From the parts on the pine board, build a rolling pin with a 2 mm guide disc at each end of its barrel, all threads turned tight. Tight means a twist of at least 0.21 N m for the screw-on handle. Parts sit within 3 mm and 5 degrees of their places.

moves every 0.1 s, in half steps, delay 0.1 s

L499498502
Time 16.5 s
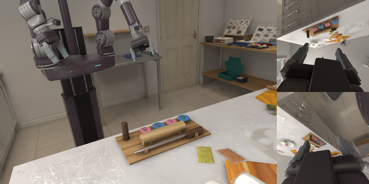C522 R411537469537593499509497600094e367446523 L508550494514566426595470492094e470453556

R499494502 L500494500
R499480502e499482502 L500480500e500482500
R497462500e500464500 L499464502e500464500
R499452502e500456500 L499452502e499454502
R500450500e499458504 L499448502e495454503
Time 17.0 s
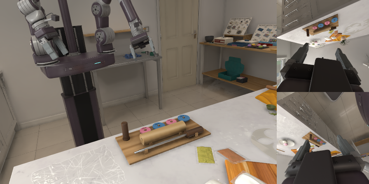C522 R411530469537593499509497600094e367440524 L509543494514566426595470492094e469446556

R500454500e499460502 L497452500e496456502
R499464502e501460498 L498464499e503462497
R499478502e504466493 L500480500e511474494
hold
hold
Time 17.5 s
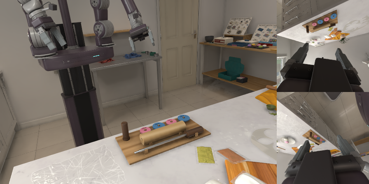C522 R411522469537593499509497600094e367431524 L508535494514566426595470492094e470438556

hold
hold
hold
B502502499
B509507497
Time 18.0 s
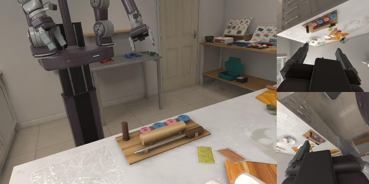C522 R411522469537593499509497600094e367431523 L508535494514566426595470491094e470438556

R501500498 B518514494
L508502497 B526522492
B533528489
B540533487
B545537485
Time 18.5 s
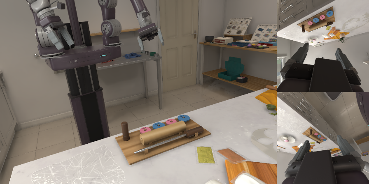C522 R424522464537593498512497599094e380431520 L522535486512566426595470489094e484438550

B548539484
B550540484
B551541484
B550541484
B547538484
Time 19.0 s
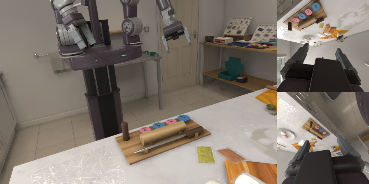C522 R452522452537593496518497598094e410431512 L551535469507566425594470483094e515438535

B542534486
B536530488
B529524490
B521517493
B513511496
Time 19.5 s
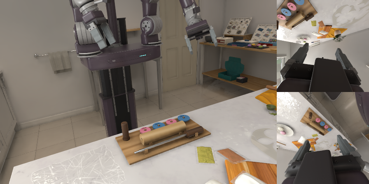C522 R473522442536593494522497597094e435431503 L573535454503566425593471479094e541438522

hold
hold
hold
hold
hold
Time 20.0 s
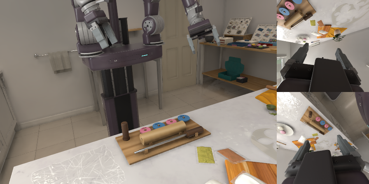C522 R473522442536593494523497597094e438431502 L574535453503566425593470478094e545438519

hold
hold
hold
hold
R517520496507492500476
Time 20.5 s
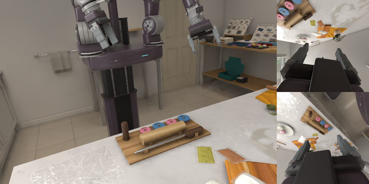C522 R474522442536593494523497597094e438431502 L574535453503566425593470478094e545438519

R540542490517484499500
R560558481520478499500
R570568476520476499500
R573574475518476497500
R574574476513478494500
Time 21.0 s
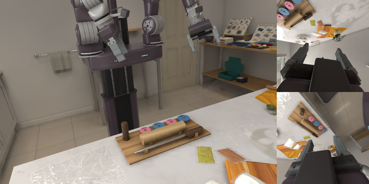C522 R488536438535592515506481598070e446433478 L574535453503566425593470478094e545438519

R574572476510480492500
R572572477505482492500
R573572475501484491500
R574572474498486489500
R575574472496486488500
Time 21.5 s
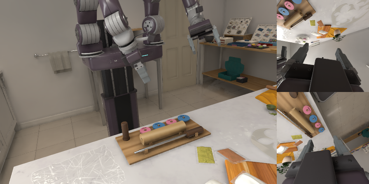C522 R508557431536589529487474596070e464448451 L574535453503566425593470478094e545438519

R575574472494486487500
R575572472493488486500
R573572471491490485500
R574572469489490484500
R576572470486490484500
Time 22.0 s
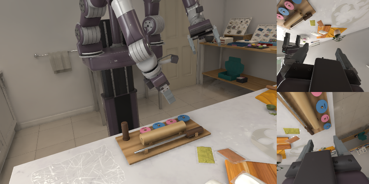C522 R528578423541586530472481594070e479468439 L575535453503566425593470478094e544438519

R575572468485490483500
R574568469484492480500
R564560474485494483500
R549546479485494486500
R528524487
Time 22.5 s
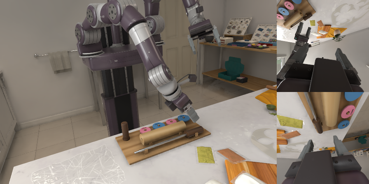C522 R548597415551583523462498592070e490495434 L575535453503566425593470478094e544438519

R508506495496500495500
hold
hold
hold
hold
hold
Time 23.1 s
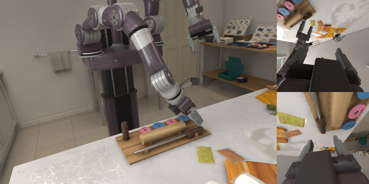C522 R550599414553582522461500592070e491496434 L575535453503566425593470478094e545438519

hold
R496496502
hold
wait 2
R509514508500500500470
R520532513
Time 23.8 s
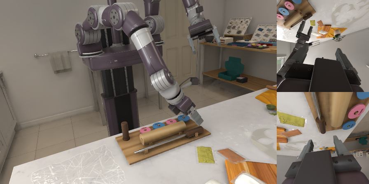C522 R550599414553582522462500592070e491497434 L575535453503566425593470478094e545438519

R527544517
R527546517499502497500
R520544513
R513540509
R508536505
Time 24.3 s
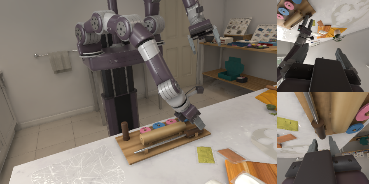C522 R556610418553582522462500592040e495507436 L575535453503566425593470478094e544438519

R507530504
R503518502
hold
hold
hold
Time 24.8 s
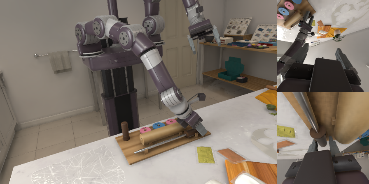C522 R558616419553582522462500593040e496515437 L575535453503566425593470478094e545438519

R497498501500500500460 L497498501500500500472
hold
hold
hold
hold
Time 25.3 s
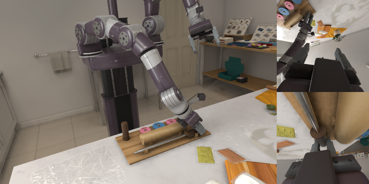C522 R558617419553582522462500593025e496515437 L575535453503566425593470478073e545438519

hold
R499484502
R499460502
R494444501492496502500
R489440498479486503500
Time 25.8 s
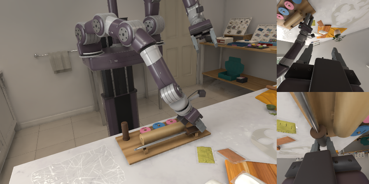C522 R558611418554582521462501593025e496511437 L575535452503566425593470478066e545438519

R485442493467476503500
R478448490457472504500
R473452487452470507500
R469454485453468510500 L496498502
R468456484454468513500
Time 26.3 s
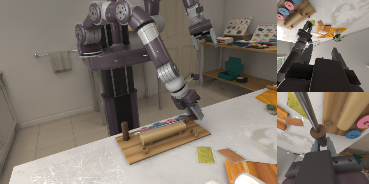C522 R553598415548588503441530575025e495492441 L575535453503566425593470478066e545438519

R466458486454468513500
R466460486453468515500
R466460483453470517500
R462462481454470520500 L492506502506506499500
R457466477454470523500 L480520501515516498500
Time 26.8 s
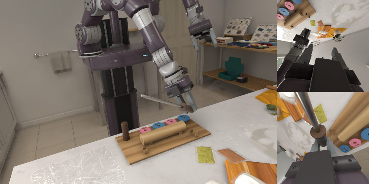C522 R544586410538589475417545532025e491478451 L574536453502567426593471476066e545438519

R455472474458470528500 L469532499527528496500
R451478473464470534500 L464542501534536488500
R450482470467470536500 L463550502536542481500
R446488470471470538500 L461552501535544475500
R442492468472468539500 L460550503531546470500
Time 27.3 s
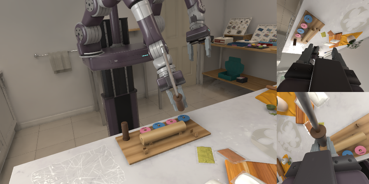C522 R532580402522587455403522493025e492469450 L566548453492587451574472439066e546439510

R441494467472466539500 L460552503527548465500
R440496464472466539500 L461552501523550460500
R439498461472466539500 L465550499520552458500
R439498461473464538500 L467548500517552459500
R439498461475464536500 L469546499517552459500
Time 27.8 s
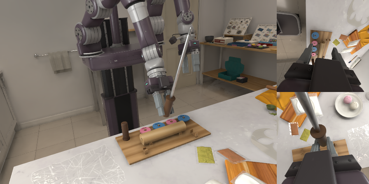C522 R518580392511580442408485463025e491470447 L557562452506595470531470410066e542443499

R435498456474462533500 L469544499519552460500
R430498453473458530500 L471542498520552461500
R426498448476456523500 L470542495519552460500
R421500442478454512500 L470544495516554460500
R420510444482452498500 L468544494512556463500
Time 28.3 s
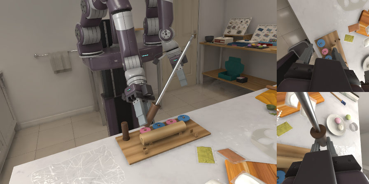C522 R501580379517569429437452438025e482473438 L549574450530593478473486405066e531452483

R425524450489452484500 L467542493509558463500
R444538464498450477500 L466544490504558464500
R467554481505448477500 L464548486498558470500
R486560496509448479500 L459552486491558477500
R499558509509446487500 L456556486485558486500
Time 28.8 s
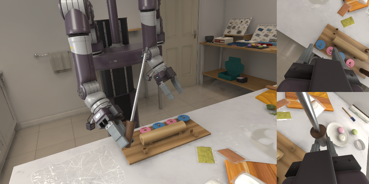C522 R487591369559559445464457417025e453486420 L539587446543582461426507433066e516469471

R503552514508448495500 L456552486483550496500
R503546514506452502500 L462544490483536508500
R502532508504466505500 L473530497488522511500
R500512504 L489512502495510508500
L499502502498502503500
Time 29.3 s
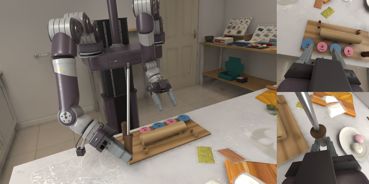C522 R487603371577560476500463407025e442504414 L529599443525575439407500462066e512488466

R501496506500500500500 L502498504
hold
hold
hold
hold
hold
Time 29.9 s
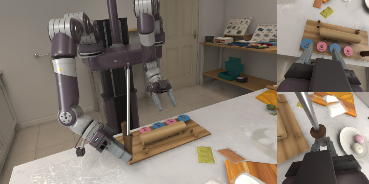C522 R487603371577560476500463407025e442504414 L529599443525575439407500462066e512488466

R504496505 L501498506
hold
L502498504
hold
hold
L505512492500500500488
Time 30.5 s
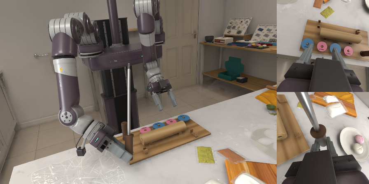C522 R488603372577560476500463407025e442504414 L529599443525575439408500462066e512488466

R501496503 L509528482
L512536477
L512538477
L508538484
L505536492
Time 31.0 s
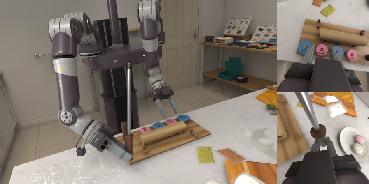C522 R488603371576560476500463407025e442504414 L532608437526575439408500462054e516497463

L502532497
L501528498
L502516501
hold
hold
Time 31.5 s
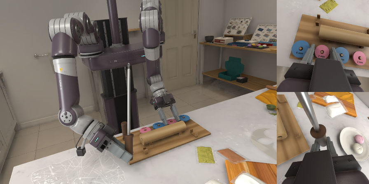C522 R488603371577560476500463407025e442504414 L532615436525575439408500462054e516504462

L501498503
L501498503499502502460
L501498503499502502460
L501498503500500500460
L501498503500500500490
L501494503500500500490
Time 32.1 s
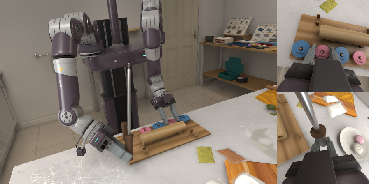C522 R488603371577560476500463407025e442504414 L533615436525575438407500463048e517504462

L501476503500500500490
L499452502
L496432495497508508500
L489420488494518517500
L480412475490524522500
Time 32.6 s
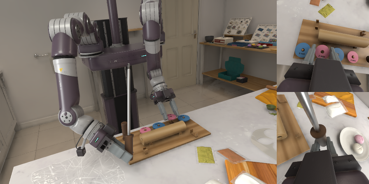C522 R488603371577560476500463407025e442504414 L531603435519575437406496467048e521489465

L474406467488528523500
L470404462484532521500
L468402461482536517500
L468402461481538514500
L468400461479540510500
